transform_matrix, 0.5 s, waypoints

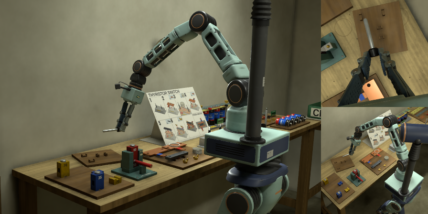R 597 89 154, 15 31 -94, 96 -29 6, 22. Base. Camera -727 1470 581, 61 -77 -17, -78 -63 3
matrix: 0.251 0.956 0.150 0.597 0.906 -0.287 0.313 0.089 0.342 0.058 -0.938 0.154; gripper: 0.022
base: 0.000 0.000 0.000

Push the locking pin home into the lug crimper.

matrix: 0.105 0.990 0.099 0.488 0.932 -0.133 0.337 0.070 0.346 0.057 -0.936 0.172; gripper: 0.000
